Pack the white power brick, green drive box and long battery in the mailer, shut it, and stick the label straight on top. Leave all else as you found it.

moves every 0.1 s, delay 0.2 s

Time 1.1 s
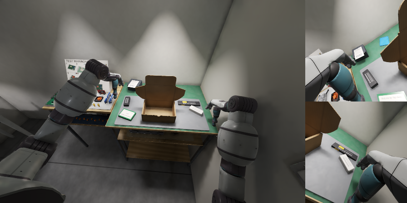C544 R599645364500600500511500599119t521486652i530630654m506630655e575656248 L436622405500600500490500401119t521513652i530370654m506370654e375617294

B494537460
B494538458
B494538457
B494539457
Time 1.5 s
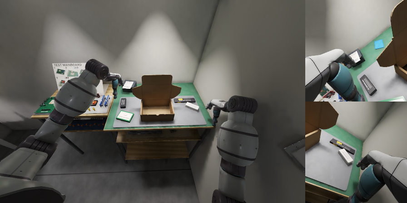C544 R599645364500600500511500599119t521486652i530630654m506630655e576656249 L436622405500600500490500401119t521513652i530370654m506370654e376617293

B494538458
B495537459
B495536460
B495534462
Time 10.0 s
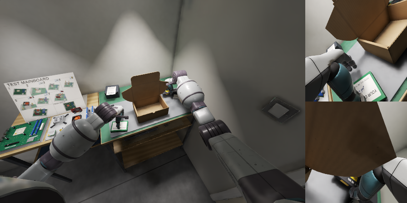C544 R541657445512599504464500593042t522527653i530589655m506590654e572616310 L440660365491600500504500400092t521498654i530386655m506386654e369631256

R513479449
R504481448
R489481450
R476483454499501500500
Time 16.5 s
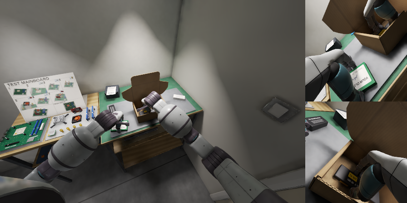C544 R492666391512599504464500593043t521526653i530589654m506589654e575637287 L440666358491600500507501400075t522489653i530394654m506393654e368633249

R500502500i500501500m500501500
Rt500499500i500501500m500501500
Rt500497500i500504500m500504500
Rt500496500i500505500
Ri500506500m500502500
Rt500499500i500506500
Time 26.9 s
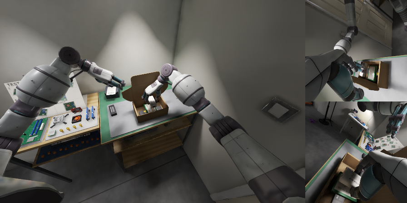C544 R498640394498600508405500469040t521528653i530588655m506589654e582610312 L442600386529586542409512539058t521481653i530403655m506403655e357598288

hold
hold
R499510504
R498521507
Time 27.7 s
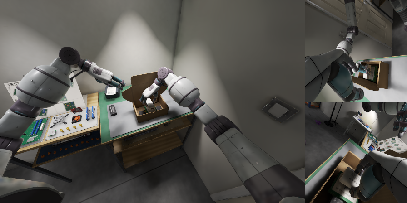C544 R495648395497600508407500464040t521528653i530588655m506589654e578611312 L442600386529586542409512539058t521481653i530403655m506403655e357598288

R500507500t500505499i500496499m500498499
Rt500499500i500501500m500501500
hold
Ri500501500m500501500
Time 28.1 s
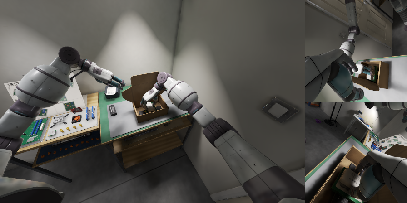C544 R495656395497600508407500464040t521528653i530588655m506589654e576613311 L442600386529586542409512539058t521481653i530403655m506403655e356598288

Rt500499500i500501500m500501500
Rt500498500i500503500m500503500
Rt500497500i500504500m500503500
Ri500503500
Ri500501500
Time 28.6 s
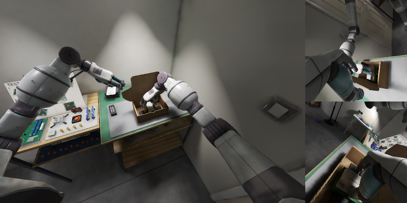C544 R495656395497600508407500464046t521525653i530591655m506592654e577613311 L442600386529586542409512539058t521481653i530403655m506403655e356598288

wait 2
R501487500 L506509506
R503474501500498501500t500498500i500501500m500501500 L513519512
R512467506503493503500t500495500i500504500m500504500 L520528517
R522470511505488504500 L524532521
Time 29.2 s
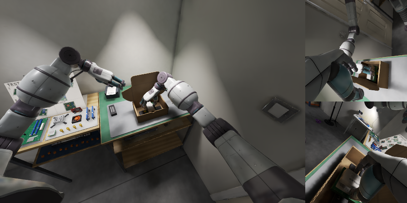C544 R495654395497600508407500464050t521523653i530593655m506593654e577613312 L442601387529586542409512539058t521481653i530403655m506403655e357599288

R529472514505486505500 L526534522
R531473516505485506500 L524533520
R532472516505485507500 L517529516
R533471516505485507500 L510522511501500500500
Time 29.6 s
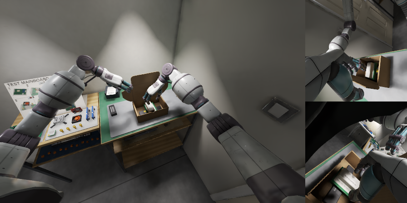C544 R503641399490599514413498451058t521519653i530597655m506597654e581607314 L452614395529586541409513539058t521481653i530403655m506403655e366605294

R533468517505485507500 L504511505
R532466518505486508500
R529466519504486508500
R526468521504485508500e498460518
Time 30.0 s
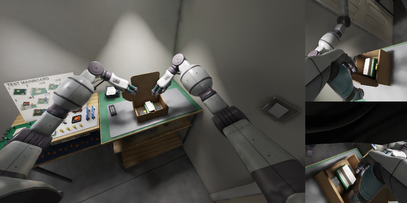C544 R516628406475595518427493432058t521519653i530597655m506597654e585598318 L457624400529586542409512539058t521481653i530403655m506403655e372610297

R519473523503485508500e493450522
R512481524503486507500e483447523
R499499521502489505500e472459520
R489513518501492504500e462470517
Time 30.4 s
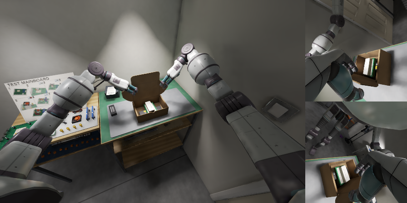C544 R527614415459590516444489418058t521519653i530597655m506597654e584582326 L457624401529586542409512539058t521481653i530403655m506403655e372610297

R484522514501495502500e452476515
R485520511501497501500e454481510
R487517506e459484506
R493515501e475493503
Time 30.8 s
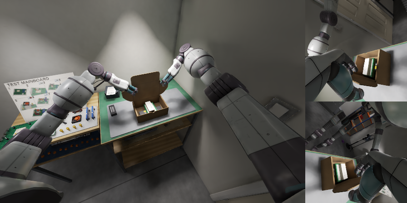C544 R524617422450586512457487411058t521519653i530597655m506597654e568567333 L457624400529586542409512539058t521481653i530403655m506403655e372610296

Re492498501
L501498501
hold
hold
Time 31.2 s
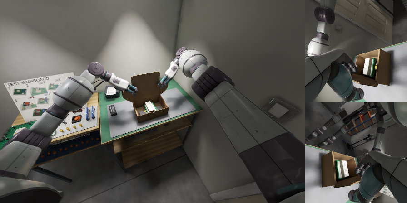C544 R521622424449585512458487410058t521519653i530597655m506597654e557562335 L457624400529586542409512539058t521481653i530403655m506403655e372609296

hold
Re495496500 L499499500
R499500500 L499500500
hold
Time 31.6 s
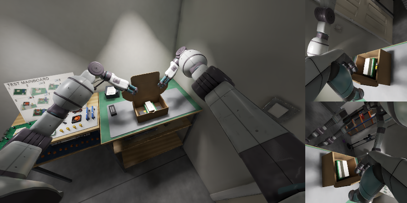C544 R520622424450586512458488410058t521519653i530597655m506597654e556563335 L457624400529586542409512539058t521481653i530403655m506403655e372610297

hold
L500500500
hold
hold
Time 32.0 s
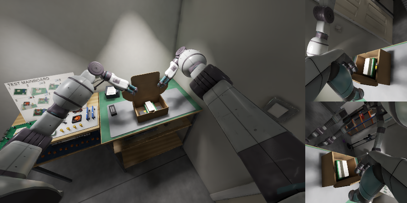C544 R520622424450586512458488410058t521519653i530597655m506597654e554561336 L457624401529586542409512539058t521481653i530403655m506403655e372610297

hold
hold
hold
R500500501500503500500 L500500499500497500500
R500499497500506500500 L500499497501494500500
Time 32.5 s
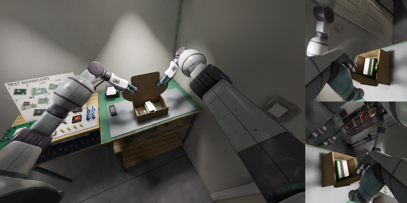C544 R520622424450586512458488410058t521519653i530597655m506597654e554561336 L457624401529586542409512539058t521481653i530403655m506403655e372609297

R502500494500508500500 L500498496502492500500
R502498493501508501500 L501496496502492499500
R500497493501511501500 L501498495503490499500
R498500493500514501500t500502500i500499500m500499500e541528482 L502502494503486499500t500499500i500501500m500501500
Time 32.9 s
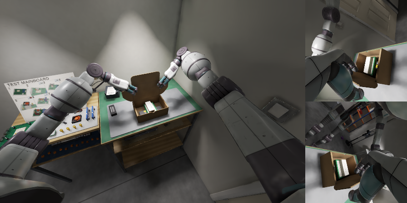C544 R520622423452586516450488414058t521519653i530597655m506597654e569571332 L456623400525585546406511531058t521481653i530403655m506403655e369610294

R500501493500517502500t500506500i500495500m500496500e541527480 L503503494504483500500t500495500i500504500m500505500
R502500493500518502500m500495500e539526477 L503502493505483500500t500499500i500505500m500501500
R502500492501518502500t501500500i500495500m500495500 L504502493505483500500i500505500
R501502491501517502500i500495500m500495500 L504503492505482500500i500505500
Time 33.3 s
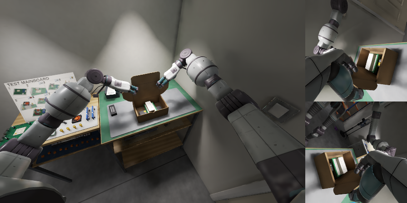C544 R521621421457586526433489427053t520521653i530595655m506595654e586582325 L457623398515583554401511511055t521479653i530405655m506403655e366612287

R500501491501517502500i500495500m500495500 L505503492506483501500t501501500i500505500m499500500
R499501492501517502500i500495500m500495500 L505504492507483501500i500505500
R499502491501517502500i500495500m500495500 L507504491507484501500i500505500
R499502490502516502500i500495500m500495500 L509504489507484502500i500505500
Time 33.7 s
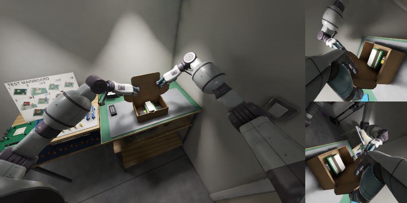C544 R521621418464585537417489446050t520520653i530588655m506591655e599592316 L458624395500578562401510487054t520481653i530412655m506402655e364615280

R499502490502513501500i500495500m500494500 L510503489507487503500i500505500
R499501491501510501500i500495500m499494500e516507485 L510503490507490503500i500505500
R498500492501507502500i500495500m499494500e513504488 L509504491507493503500i500505500
R497501492501505502500i500494500m500494499 L509504491506495503500i500505500
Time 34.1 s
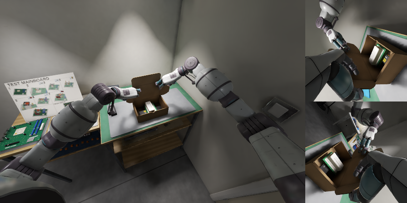C544 R521622414471584545408489462045t520519653i530583655m506587655e608598307 L461625391486572568405510470052t520482653i530417655m505403655e369625273

R498502492501503501500i500494500m500494499 L509505492506497504500i500505500
R498501493501502500500i500494500m500494500 L509504493506498504500i500505500
R498501493502501499500i500494500 L509504493505499504500i500505500
R497501493502499499500i500494500m500495500 L510504493504500504500i500505500
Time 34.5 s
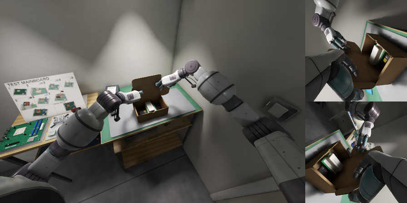C544 R520622411474583549406488469039t521518653i530575655m506578654e612600303 L464627388477564573408509463048t521482653i530424655m505403655e375632269

R497502493502498498500i500494500m500495500 L509504494504501504500i500505500
R497502494503498498500i500494500m500495500 L509504495503502504500i500506500
R497501495503498498500i500495500m500495500 L508503497503501504500i500506500
R497501496503498497500m500495500 L507502498503500505500t501496500i500501500m500501500
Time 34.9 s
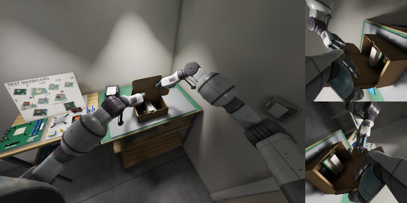C544 R519623409475582551406491468033t521517653i530568655m506572655e614601301 L467628385474558577407506464045t520482653i530430655m505403655e378635266

R496501496504498496500m500494500 L507502499504500505500t501489499i500503498m500503499
R495501496504499496500t501511499i500496498m500499499 L507501501504500505500t502483498i500506497m500505499
R496500497503499497500t501517498i499492497m500499498 L505502500502500504500t502481497i499508496m500505499
Rt501523497i499489495m500498497
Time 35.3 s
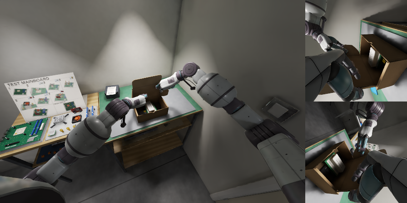C544 R518623407477580555406497465028t521517653i530564655m506566655e615601301 L470628385471552580406502465038t521478653i530435654m505405654e380637266

L501500500t501488498i500507498m500506499
Rt501515498i500493498m500495499
Lt501493499i500505500m500505500
Rt501511498i500495499m501495500 Lt501491498i499506499m500505500
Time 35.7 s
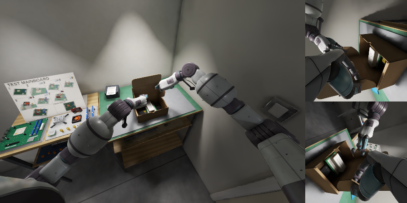C544 R517624407478580556407500464004t522534652i529554651m506564652e615601301 L471629385470550581406500465016t522463651i529443651m505411653e382638267

Rt501512498m501495500 Lt501490498i499507499
Rt501513497m500495500 Lt501489498m500504500
Rt501514497 Lt501488498m500503500
Lt501487497i500506497m500503500
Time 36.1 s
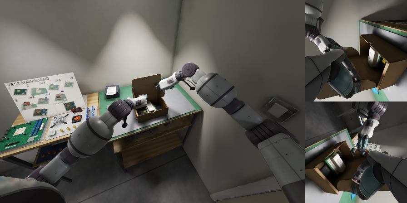C544 R517623407478580556407500464000t522536652i530554652m507558652e615601301 L471628385470550581406500465013t522463652i529444652m506417653e382638267

Rt501514497i499494497 Lt501487497i500507497m500503500
Ri499493497 Lt501487497m500503500
hold
Lt501487497m500502500
